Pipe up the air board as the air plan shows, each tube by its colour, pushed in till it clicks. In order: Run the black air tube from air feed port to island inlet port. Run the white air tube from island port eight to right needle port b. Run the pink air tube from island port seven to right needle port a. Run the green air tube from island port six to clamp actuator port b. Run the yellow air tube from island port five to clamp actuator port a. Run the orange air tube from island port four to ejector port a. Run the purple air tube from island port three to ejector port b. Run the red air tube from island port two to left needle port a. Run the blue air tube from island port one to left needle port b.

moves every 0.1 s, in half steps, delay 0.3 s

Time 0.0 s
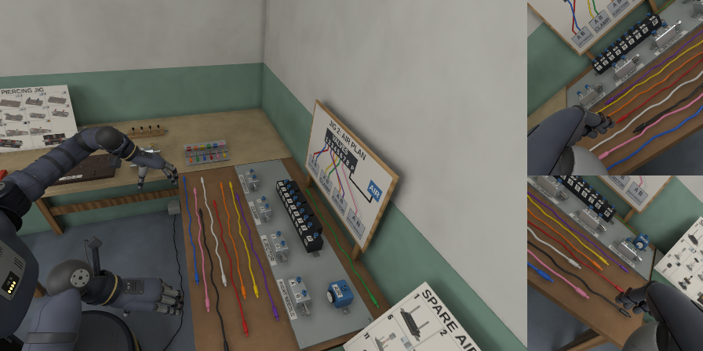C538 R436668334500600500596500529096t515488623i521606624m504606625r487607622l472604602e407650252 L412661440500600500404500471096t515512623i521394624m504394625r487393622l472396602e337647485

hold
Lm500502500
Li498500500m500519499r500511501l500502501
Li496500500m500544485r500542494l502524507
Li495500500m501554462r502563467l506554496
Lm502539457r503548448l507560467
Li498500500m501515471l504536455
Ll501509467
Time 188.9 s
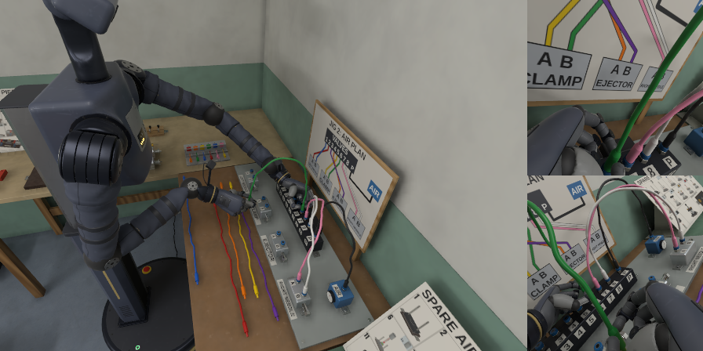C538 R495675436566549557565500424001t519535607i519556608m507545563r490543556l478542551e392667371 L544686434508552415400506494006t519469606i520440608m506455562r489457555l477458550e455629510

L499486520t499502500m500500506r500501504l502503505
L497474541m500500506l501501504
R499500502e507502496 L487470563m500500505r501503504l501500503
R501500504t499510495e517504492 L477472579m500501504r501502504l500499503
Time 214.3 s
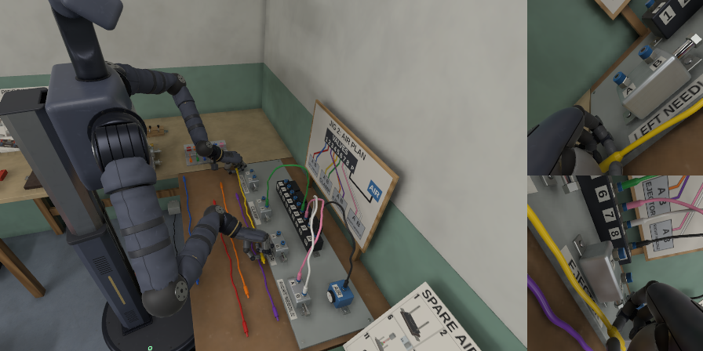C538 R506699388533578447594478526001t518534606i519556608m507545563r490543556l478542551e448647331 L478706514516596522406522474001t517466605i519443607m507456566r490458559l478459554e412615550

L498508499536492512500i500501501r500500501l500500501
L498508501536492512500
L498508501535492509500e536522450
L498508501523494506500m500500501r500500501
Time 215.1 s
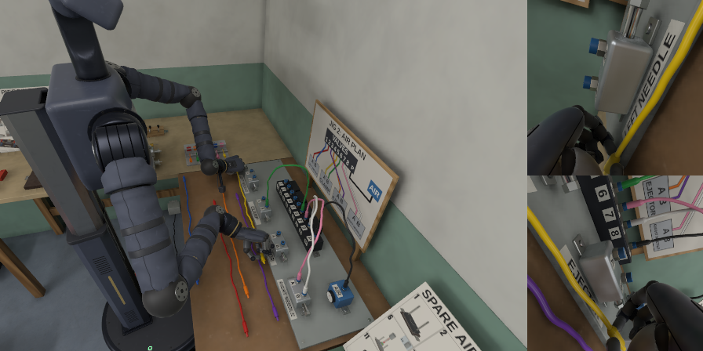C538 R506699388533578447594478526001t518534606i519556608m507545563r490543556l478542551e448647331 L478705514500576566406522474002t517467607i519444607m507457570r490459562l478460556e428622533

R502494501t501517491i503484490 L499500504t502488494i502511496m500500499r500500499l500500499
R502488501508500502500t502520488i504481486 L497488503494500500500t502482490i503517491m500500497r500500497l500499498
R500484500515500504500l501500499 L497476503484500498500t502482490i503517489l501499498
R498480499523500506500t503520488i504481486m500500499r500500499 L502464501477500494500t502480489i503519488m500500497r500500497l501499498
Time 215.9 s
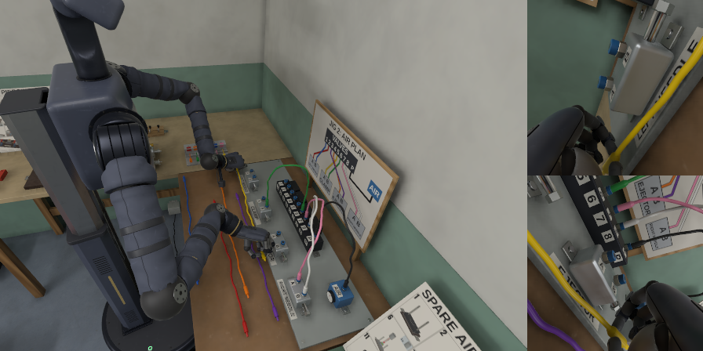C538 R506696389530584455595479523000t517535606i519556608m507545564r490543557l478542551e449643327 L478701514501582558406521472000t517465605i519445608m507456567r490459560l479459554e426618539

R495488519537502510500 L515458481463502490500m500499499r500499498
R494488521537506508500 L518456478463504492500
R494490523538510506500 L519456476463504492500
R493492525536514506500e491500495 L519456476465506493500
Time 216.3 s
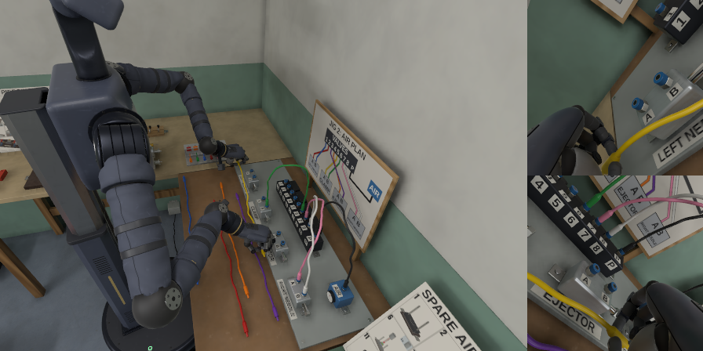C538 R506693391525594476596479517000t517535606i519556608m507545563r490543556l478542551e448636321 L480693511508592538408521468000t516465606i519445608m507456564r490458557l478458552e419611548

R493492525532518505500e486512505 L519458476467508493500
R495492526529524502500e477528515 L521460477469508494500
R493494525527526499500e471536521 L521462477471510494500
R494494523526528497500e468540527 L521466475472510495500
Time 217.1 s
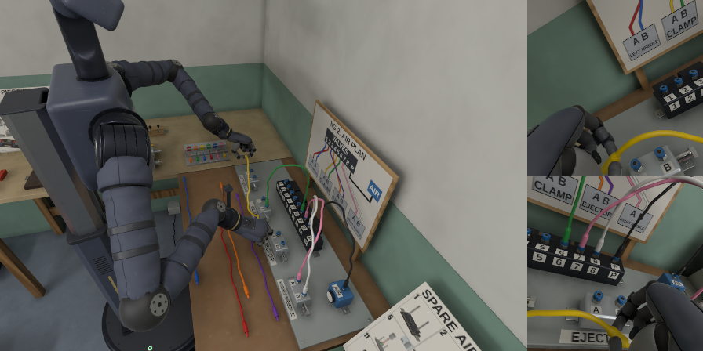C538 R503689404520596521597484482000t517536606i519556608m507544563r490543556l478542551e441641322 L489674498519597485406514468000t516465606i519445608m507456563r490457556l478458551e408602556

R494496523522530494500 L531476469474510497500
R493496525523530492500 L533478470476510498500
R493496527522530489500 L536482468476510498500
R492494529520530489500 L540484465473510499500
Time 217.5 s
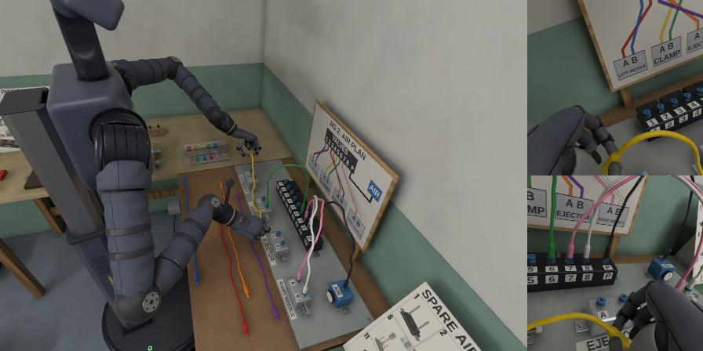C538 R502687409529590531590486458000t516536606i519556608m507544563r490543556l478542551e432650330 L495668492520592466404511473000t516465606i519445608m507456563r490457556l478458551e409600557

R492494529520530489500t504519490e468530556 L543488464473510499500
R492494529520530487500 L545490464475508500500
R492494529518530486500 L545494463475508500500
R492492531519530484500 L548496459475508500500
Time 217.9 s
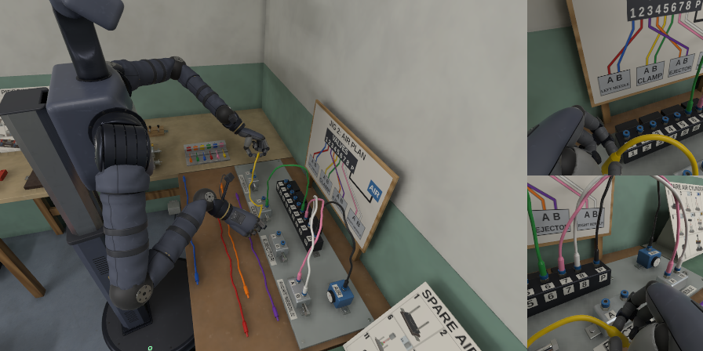C538 R501686415543582537577488437000t516536606i519556608m507545563r490543556l478542551e423659342 L503664484518583448403508479000t516465606i519445608m507456563r490457556l478458551e413599554

R491492533519530484500e479520563 L551500458475508500500
R491492535517528484500e502516552 L553502456475508500500
R491492535515528481500e508514554 L556506455475506501500
R490490537515530481500e499512566 L562508448475506501500
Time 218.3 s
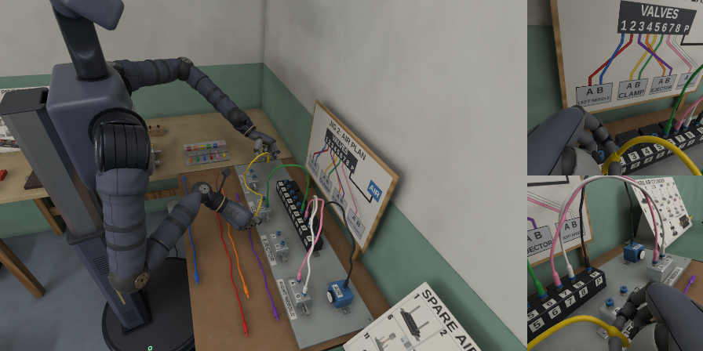C538 R500684420557573537562491422000t517536606i519556608m507545563r490543556l478542551e416664355 L512662477515573434401505484000t516465606i519445608m507456563r490457556l478458551e423598548

R488488542515530483500e491510578 L565512443477508502500e565514414
R486484546512526485500e491508578 L566518433479506501500e556540407
R484482550508520488500e497504572 L562530426484504500500e543564402
R486482546505514491500e513502553 L549540426487502501500e527578408
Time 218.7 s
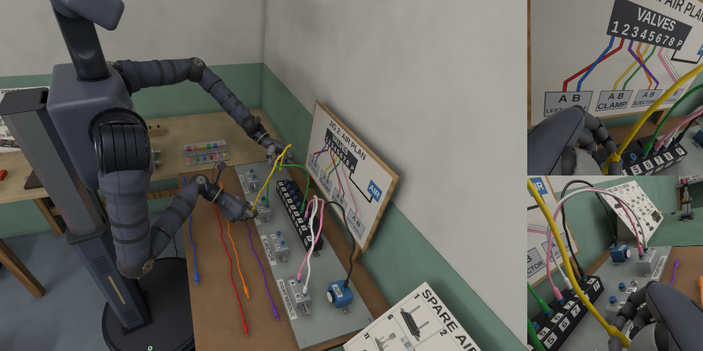C538 R498682429575558530540496408000t517536606i519556608m507545563r490543556l478542551e416667368 L525663465510557419401502489000t517465606i519445608m507456563r490457556l478458551e438594534

R487484540503506495500e528502535 L532550434494500500500t505481489i505519486m500499499e512580418
R489488532e527502522 L519554453e502572432
R491490527500500500500e521502516 L510548472500498500500e497558443
R494494515e512500509 L505530489
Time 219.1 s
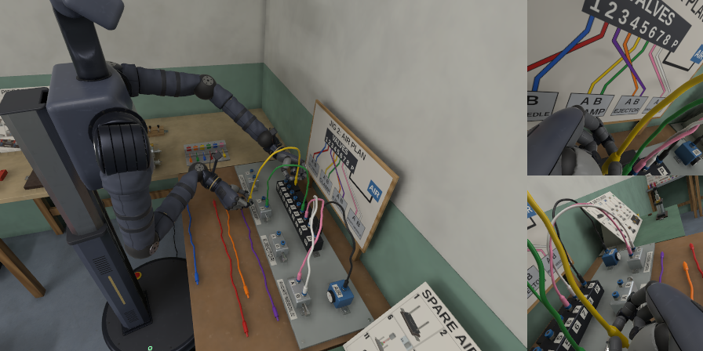C538 R495678438584550522525499403000t517536606i519556608m507544563r490543556l478542551e415668383 L537666451505547412400500494000t517465606i519445608m507456563r490457556l478458551e448605514

L501510496
L500500500
hold
hold
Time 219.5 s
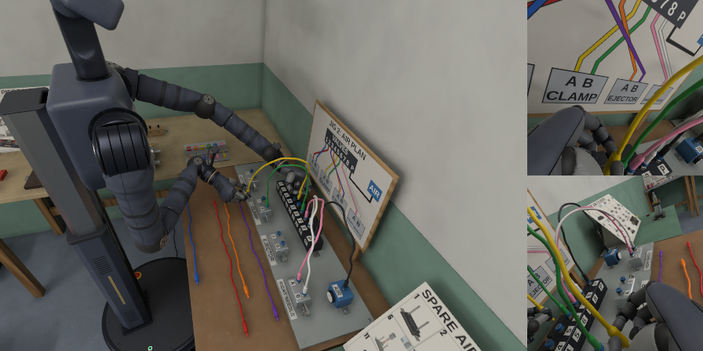C538 R493675444585548520523500403000t517536606i519556608m507544563r490543556l478542551e420668386 L541677442505545411400500494000t519465606i519445608m507455562r490457556l478458551e449617502

hold
hold
hold
hold
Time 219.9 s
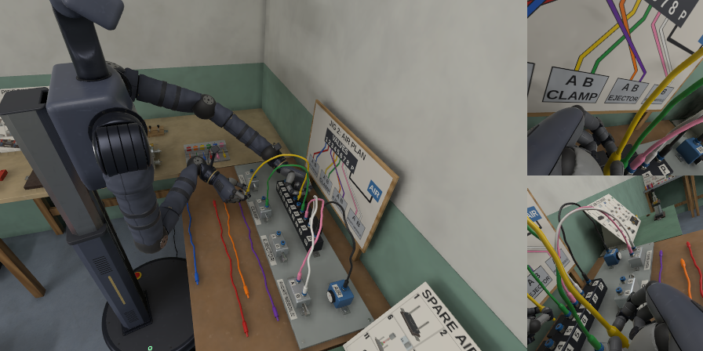C538 R493675444585548521523500403000t517536606i519556608m507544563r490543556l478542551e420668386 L541677442505545411400500494000t519465606i519445608m507455562r490457556l478458551e448617502

hold
L500506500500500494500t502481490
L502514501502500486500
L502520501504500486500
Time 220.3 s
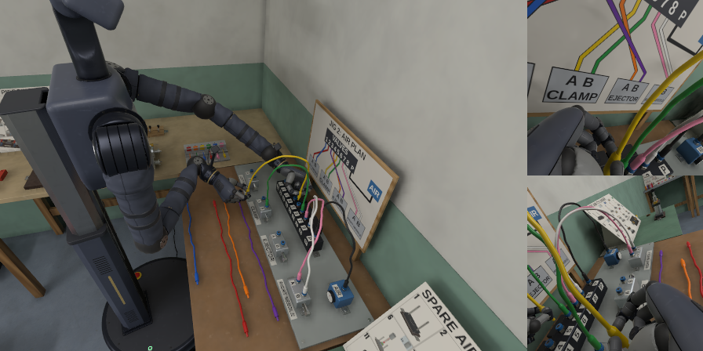C538 R493675444585548521523500403000t517536606i519556608m507544563r490543556l478542551e420668386 L541677442505545411400500494000t519465606i519445608m507455562r490457556l478458551e448617502

L501520502503500490500
L500518500e493526481
L500514500e492520483
L500512500e496514484
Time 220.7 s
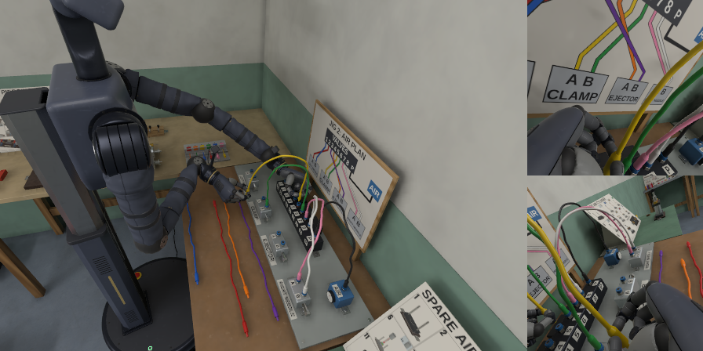C538 R493675444585548521523500403000t517536606i519556608m507544563r490543556l478542551e420668386 L542679442508546412400506494000t519465606i519445608m507455562r490457556l478458551e447621500

L498512499502500501500e498510485
L498514499508500502500e499504498
L498516501512498501500
hold
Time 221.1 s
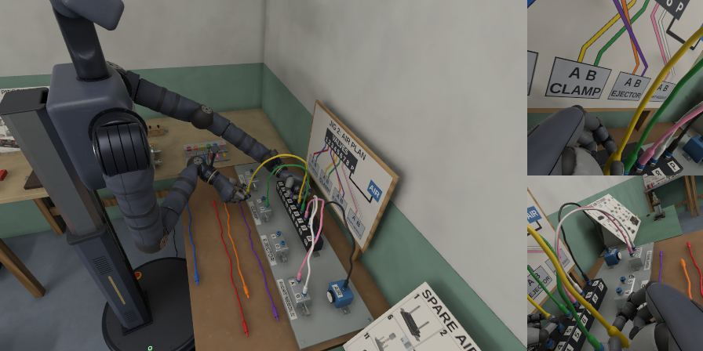C538 R493675444585548521523500403000t517536606i519556608m507544563r490543556l478542551e420669386 L542683442509546412401509494000t519465606i519445608m507455562r490457556l478458551e446625496

Rt505518490i505480485 L499510504504500501500
hold
hold
hold
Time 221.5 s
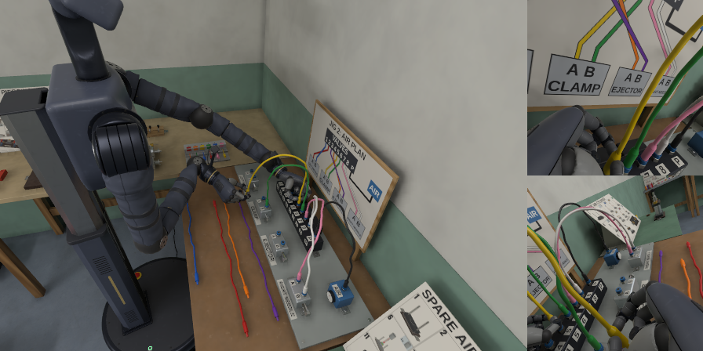C538 R493675444585548521523500403000t517536606i519556608m507544563r490543556l478542551e420669386 L542684442510551414401509494000t519465606i519445608m507455562r490457556l478458551e446625497

hold
hold
hold
hold
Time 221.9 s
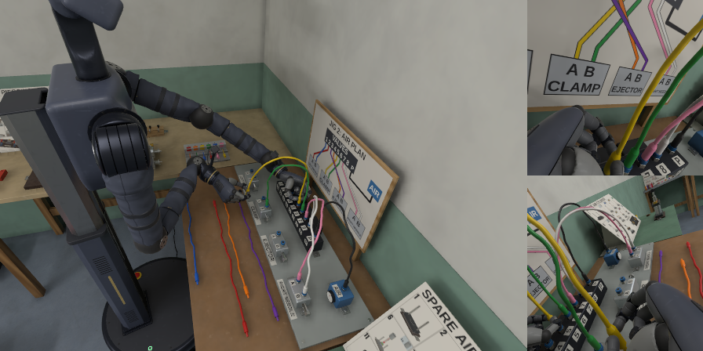C538 R493675444585548521523500403000t520535606i519555608m507544563r490543556l478542551e420669386 L542684442509551415401509494000t519465606i519445608m507455562r490457556l478458551e446625496

Lt501482491i505519485
hold
hold
L498512501504500499500
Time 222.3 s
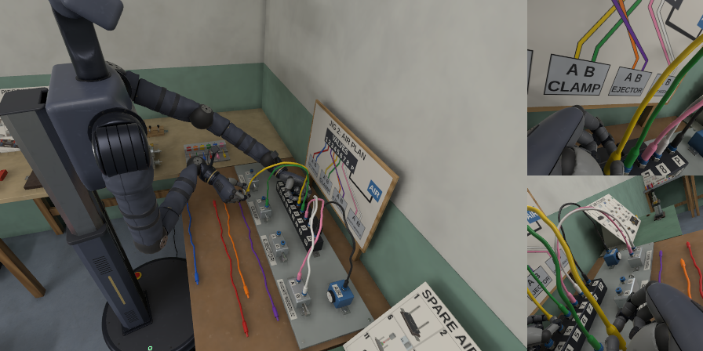C538 R493675444585548521523500403000t520535606i519555608m507544563r490543556l478542551e420669386 L542684442509551415401509494000t519465606i519445608m507455562r490457556l478458551e446625496

L496516501507500498500
Rt501519490 L495518503505498497500
L495522505
L495526505
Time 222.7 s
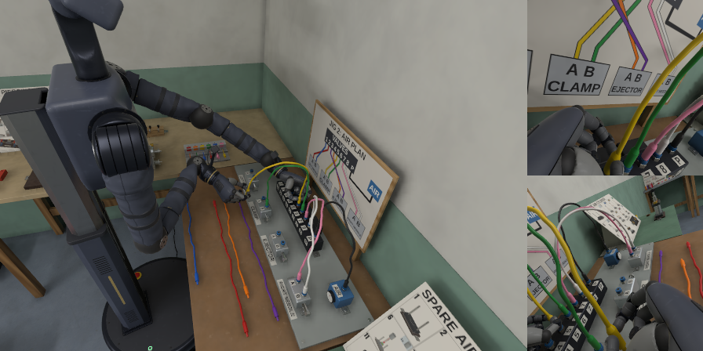C538 R493675444585548521523500403000t520535606i519555608m507544563r490543556l478542551e420669386 L542684442509551415401509494000t519465606i519445608m507455562r490457556l478458551e446625496

L497528505501500502500t501481489i504519487
R502500501500500500500
R501500502 L495520503
hold
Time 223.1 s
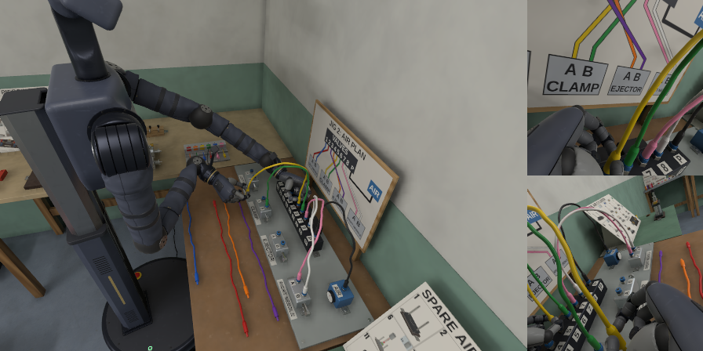C538 R493675444585548521523500403000t520535606i519555608m507544563r490543556l478542551e420669386 L541685442511553416401511494000t519465605i519445608m507455562r490457556l478458551e446625497

hold
hold
hold
L495516503
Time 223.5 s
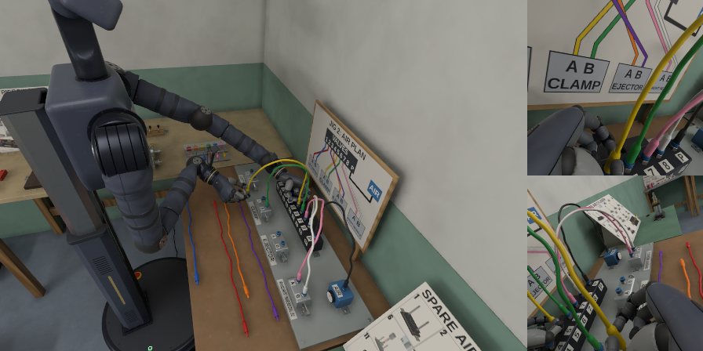C538 R493675444585548521523500403000t520535606i519555608m507544563r490543556l478542551e420669386 L541686442510553416401511494000t520464605i519444608m507455562r490457556l478458551e446626495

L498506501500500500500
L499496502496500499500
R502500501t500519489 L499494502
hold
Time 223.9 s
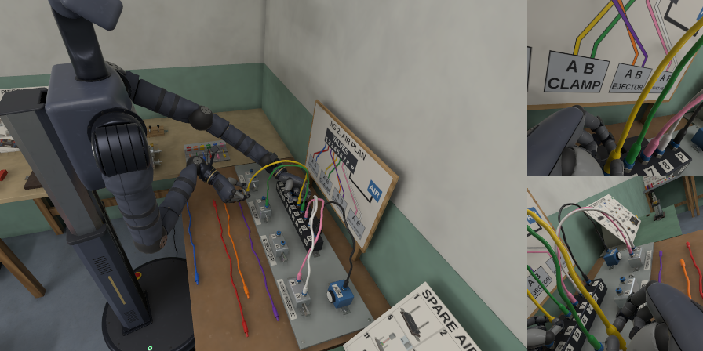C538 R493675444585548521523500403000t520535606i519555608m507544563r490543556l478542551e420669386 L541686442510553416401510494000t519464605i519444608m507455562r490457556l478458551e446626496

L500498500
L500498500
hold
hold
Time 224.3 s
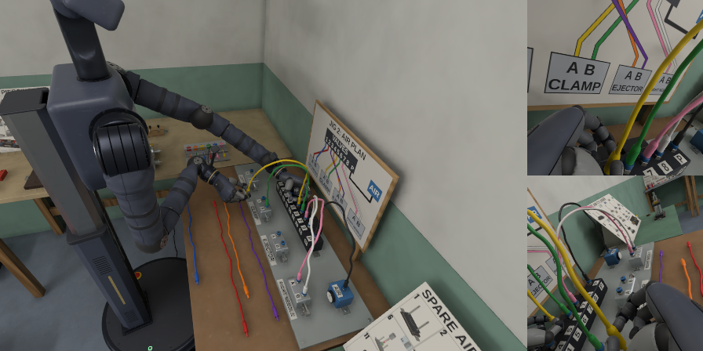C538 R493675444585548521523500403000t519535606i519555608m507544563r490543556l478542551e420669386 L542685442510552415401511494000t518464606i519445608m507455562r490457556l478458551e445626497

L499504502
L498512501
L498514501e493516486
L498514501t501483490i503518488e492516490
L498510501t500492496i501509495e494510498
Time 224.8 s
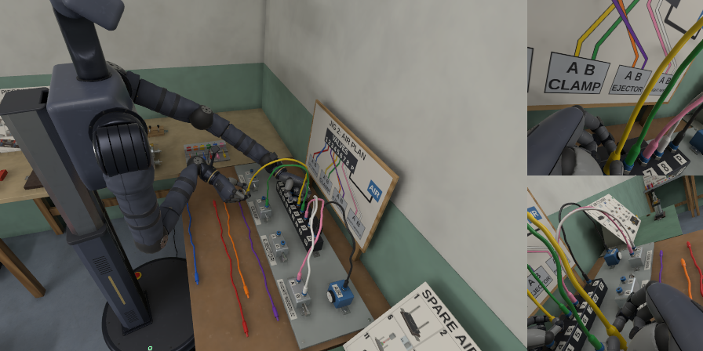C538 R493675444585548521523500403000t519535606i519555608m507544563r490543556l478542551e420669386 L542685442511552415401511494000t518465606i519445608m507455562r490457556l478458551e445626496

L500504500t500501500i499500500e496504507
Lt499502500i500499500e498502508
L498504499t500503500i500498500
Lt500504501i500497499
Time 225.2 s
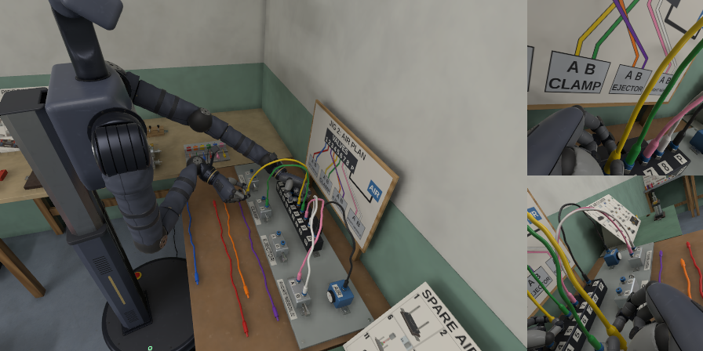C538 R493675444585548521523500403000t519535606i519555608m507544563r490543556l478542551e420668386 L542686442511551415401511494000t519464605i519444608m507455562r490457556l478458551e445627495

Lt499505501i500494499m500501504r500501504l500502502
Lt499502500m500502507l500501502
Lt499500500m500502507r500502507l501502505
L498490514t499500500i499498500m499500506l500500504
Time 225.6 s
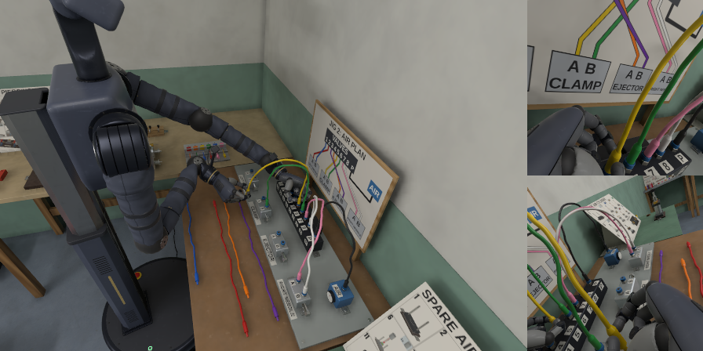C538 R493675444585548521523500403000t519535606i519555608m507544563r490543556l478542551e420669386 L542686443511552415401511494005t519468606i518441608m507455562r490457556l478458551e445628496

L494478536m499500505r500500503l500501502
L488470561r500500502l500500502e484486581
R499500504 L479470579m500500502r500500502
R502500515e514500510 L472472590
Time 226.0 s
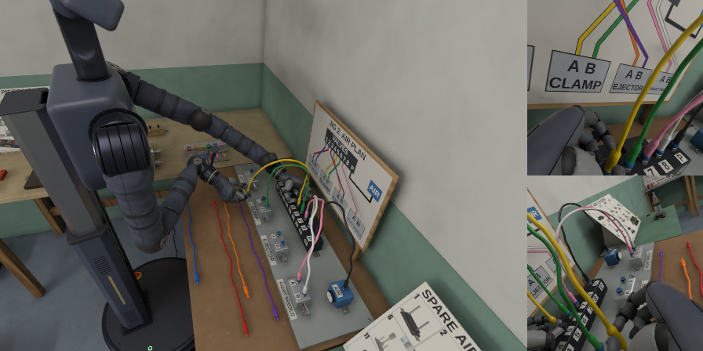C538 R493675444585548521523500403000t519535606i519555608m507544563r490543556l478542551e420669386 L541685443511552415401511494009t518470606i518436608m506457571r490459563l478460556e444627498

R508500531e534500522 L467478592l500500501
R524502535e551498526 L464482594
R540504529e560494523 L464484596l501500501
R548506523500500500500e554492521 L462484593
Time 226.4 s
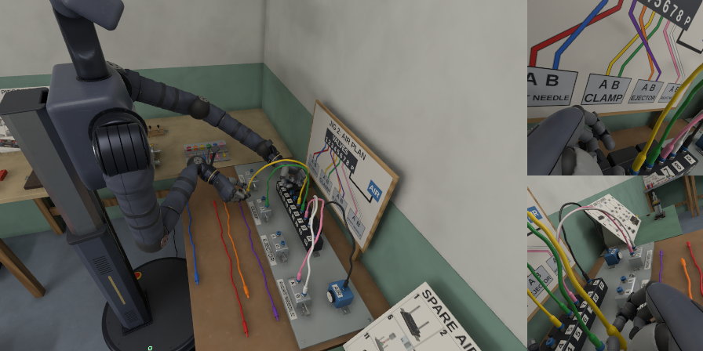C538 R493675445585548521523500403000t519535606i519555608m507544563r490543556l478542551e421669387 L538680457511552415401511494010t517471606i517435608m506457574r490459565l478460558e439624517

R550510522e549492519 L461484591l501501501
R545512518e541492517 L464484586
R538514514e536492512 L468488578
R525512509e526494505 L474490564
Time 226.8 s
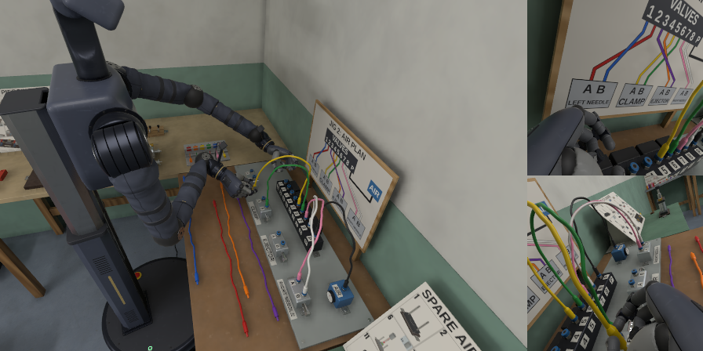C538 R501676452586547520523500403000t519535606i519555608m507544563r490543556l478542551e432668393 L529675480511552415401511494010t517471606i517435608m506457574r490459566l479460559e431619533

R512508503e514498502 L480492552
R504502499 L487494532
Rt500519490i505480484 L494496513
hold
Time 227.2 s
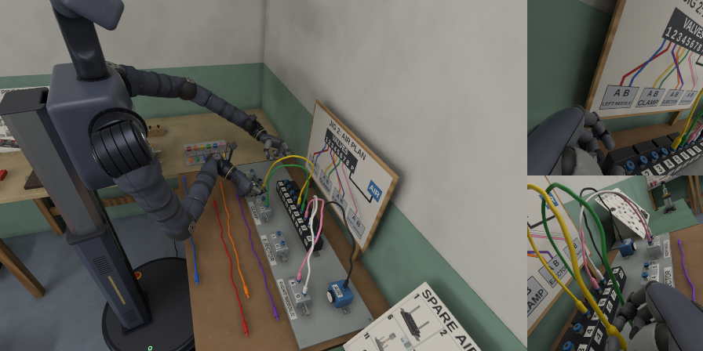C538 R509679456586547520523500403000t519535606i519555608m507544563r490543556l478542551e440666396 L522673496511552415401511494010t517471606i517435608m506457574r490459566l479461560e423616542

hold
hold
hold
hold
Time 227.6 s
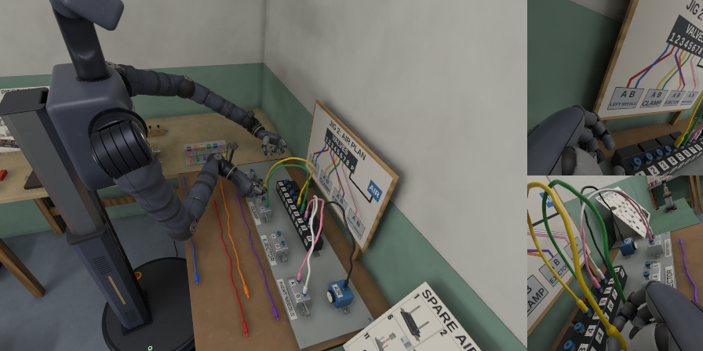C538 R509679456586547521523500403000t518535607i519555608m507544563r490543556l478542551e441666396 L520672501511552415401511494010t517471606i517435608m506457574r490459566l479461560e421615544

hold
hold
R500506500498500493500
R500512500496500484500 L498498499
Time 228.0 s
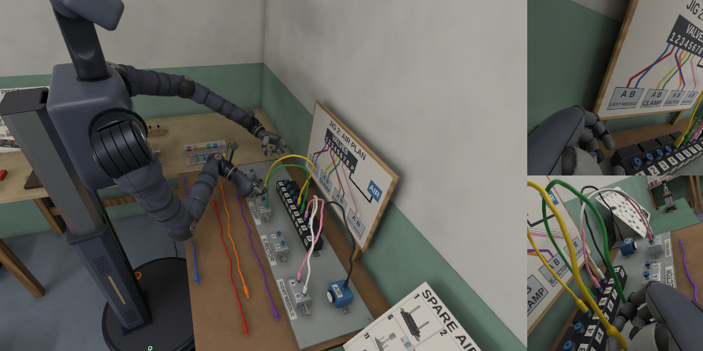C538 R509679456586548521523500403000t518535607i519555608m507544563r490543556l478542551e441666395 L520672501511552415401511494010t517471606i517435608m506457574r490459566l479461560e421615544

R499514498495500482500e490502499
R499514498495500482500e489502501 L500500500
R498516499495500486500
R500518500498500491500
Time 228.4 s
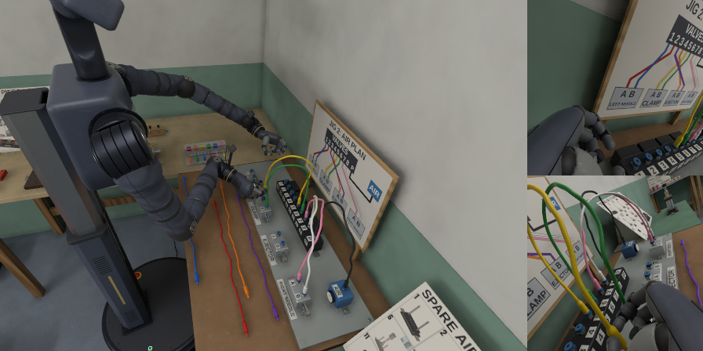C538 R509680455588543520523497403000t518535607i519555608m507544563r490543556l478542551e441666395 L520672500511552415401511494010t517471606i517435608m506457574r490459566l479461560e421615544

R501516498
R501514498
R500512500
R500512500
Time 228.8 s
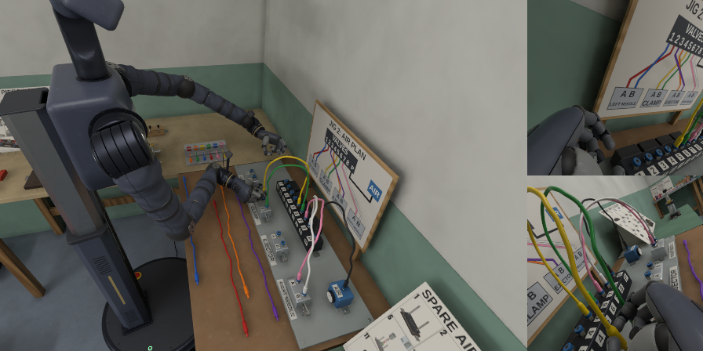C538 R509684455592534518522492403000t518535607i519555608m507544563r490543556l478542551e439666396 L520672501511552415401511494010t517471606i517435608m506457574r490459566l479461560e421615544

R500512500
R498512499498500501500
R498510499
hold
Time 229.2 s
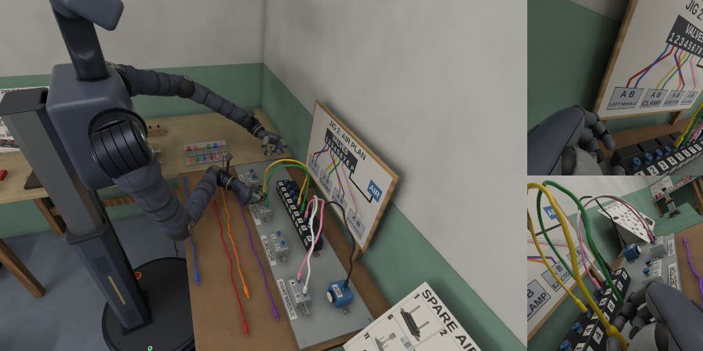C538 R509686455592534519522492403000t518535607i519555608m507544563r490543556l478542551e439666396 L520672500511552415401511494010t517471606i517435608m506457574r490459566l479461560e421615544

hold
hold
hold
hold
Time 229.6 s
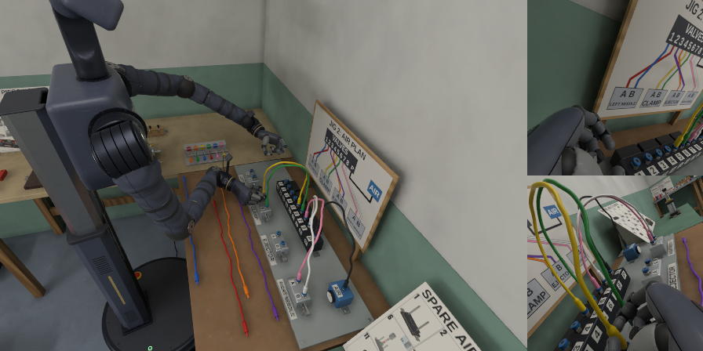C538 R509687455592534518522491403000t518535607i519555608m507544563r490543556l478542551e439666396 L520672500511552415401511494010t517471606i517435608m506457574r490459566l479461560e421615544

hold
R500510500498500501500
R500514500496500499500e512496501
R498516499
R499518498498500501500
R499520498
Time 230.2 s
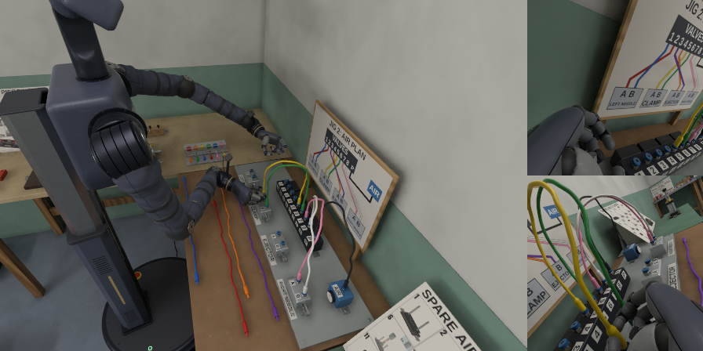C538 R509687455592534518522491403000t518535606i519555608m507544563r490543556l478542551e439666396 L520672500511552415401511494010t517471606i517435608m506457574r490459566l479461560e421615544

R499522498499500504500 L502500501
hold
hold
hold
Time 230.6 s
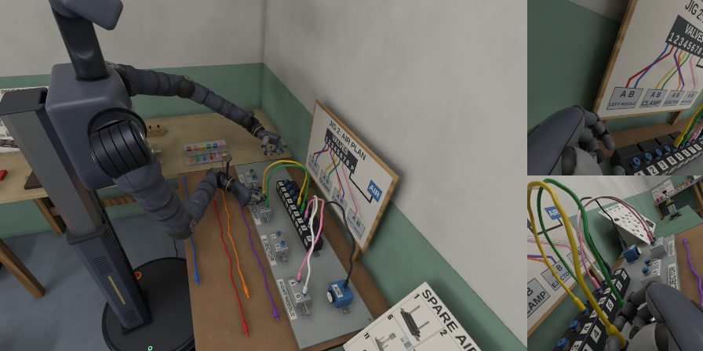C538 R509688455593533518522490403000t519535606i519555608m507544563r490543556l478542551e440666396 L520672500511552415401511494010t517471606i517435608m506457574r490459566l479461560e421615544

hold
R498512499
R500504500
R500498500
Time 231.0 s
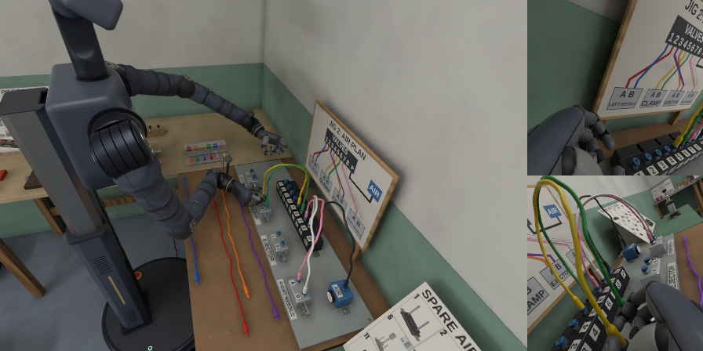C538 R509688455593533518522490403000t519535606i519555608m507544563r490543556l478542551e440666396 L520671500511552415401511494010t517471606i517435608m506457574r490459566l479461560e421615544

R500496500500500500500
hold
hold
R500506500
R500512500
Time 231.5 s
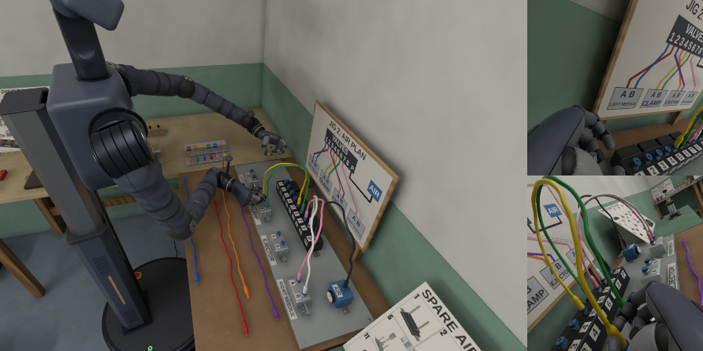C538 R509688455592534518522490403000t518535607i519555608m507544563r490543556l478542551e440666396 L520672501511552415401511494010t517471606i517435608m506457574r490459566l479461560e421615544

R498512499
Rt500515492i504484488
R500508500t499505498i501494497
R500506500t500499500i500501500
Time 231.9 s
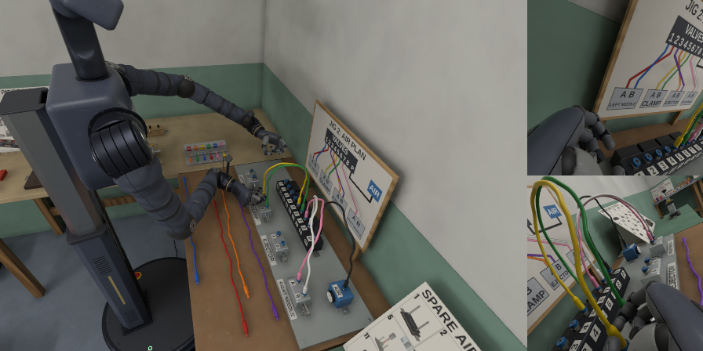C538 R509688455593533518522490403000t518535607i519555608m507544563r490543556l478542551e440666396 L520671500511552415401511494010t517471606i517435608m506457574r490459566l479461560e421615544

Rt500498500i500502500
Rt500496502i500503500
Rt499495501i499503500
R500500500t499495500i499506499m500499505r500499502l500500503
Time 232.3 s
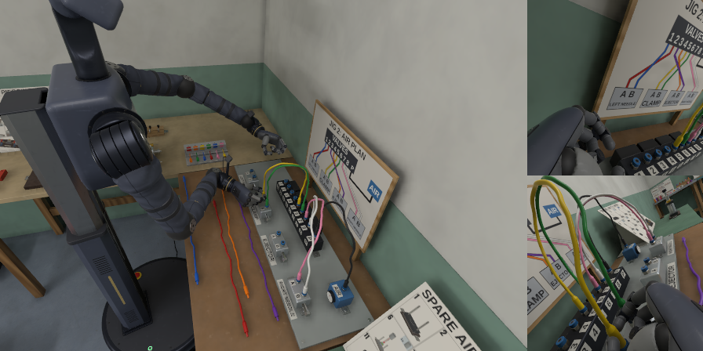C538 R509688455592534518522490403002t519534607i518557609m507544563r490543556l478542551e440666396 L520672500511552415401511494010t517471606i517435608m506457574r490459566l479461560e421615544

Rt499500499i499504500m500500506r500498506l500499503
R496496499t500500499i500504500m500500506r500500505l501498506 L496500499
R477490494i500504500m500500506r500500503l500499503 L483500495502500501500
R452482487r500500502l500500503 L467500491506498502500
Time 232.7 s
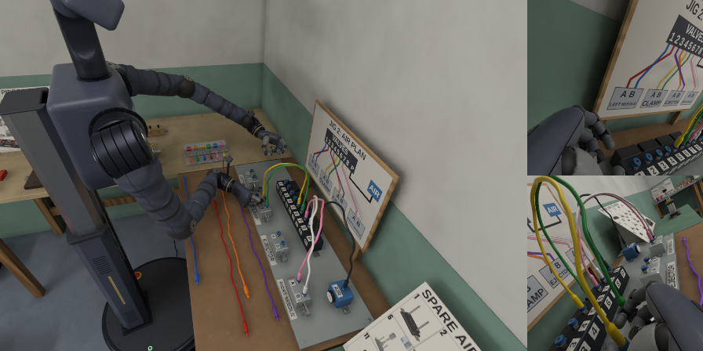C538 R509689455592534518522490403009t518529607i518561608m507544564r490542557l478542552e440666396 L520672501511552415401511494010t517471606i517435608m506457574r490459566l479461560e421615544

R435480472493494504500i500501500m500500503r500500502l500500502e446514456 L452500487518496503500
R433484455485486508500r500500502e442514432 L444502485528496503500
R451492445480480511500r500500502 L450500484530496504500
R473500445476478512500i500499500l500499501 L460502487528496505500
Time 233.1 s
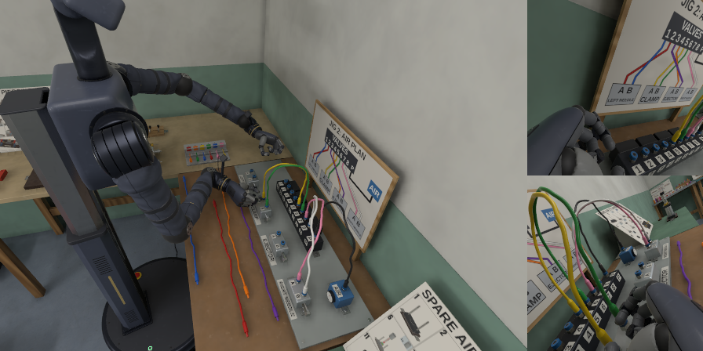C538 R502686453592535518523490403011t518529606i518566608m507544573r490541563l478540557e437667394 L516672499511555417401510493010t517471606i517435608m506457574r490459566l479461560e418613547

R487506447474478514500 L468504489526496505500
R494506447475478516500r500499501e491492419 L469506492524496504500
R496506447475476516500l501500501e482488421 L467504493524496504500
R496506447475476514500 L463502490526496503500
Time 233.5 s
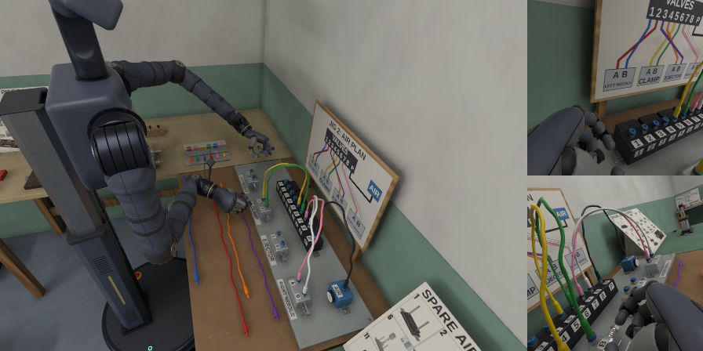C538 R493685442585546525539477411011t518528606i518565608m507544574r490541565l478539559e429668377 L505673497512571431401508492010t517471606i517435608m506457574r490459566l479461560e412603554

R496506447475476514500 L466504489526496503500
R500506446474478514500 L468508489526496505500
R502506447473478515500 L469508492524496504500
R501506449475476516500 L469508492524496504500e523460483
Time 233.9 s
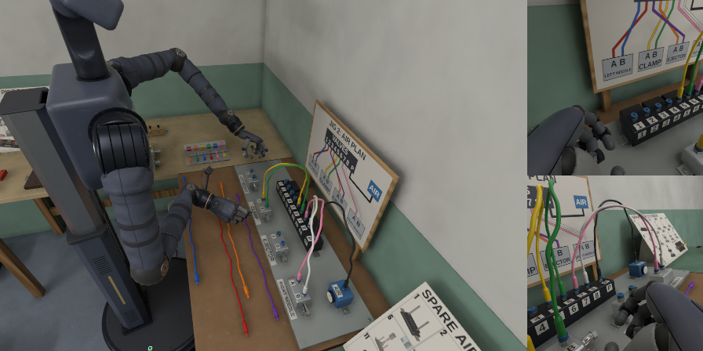C538 R491687431574561529557467424011t518529606i518565608m507544574r490540566l479539560e427666360 L498674496512583446401508490010t517471606i517435608m506457574r490459566l479461560e414591555

R500506448475476514500 L467510491526496505500e521472485
R500506446475478514500 L467512491526496505500e521488483
R500508446475478516500 L470516490526496505500e518492488
R501508449475476516500 L472516490524496504500e518500488
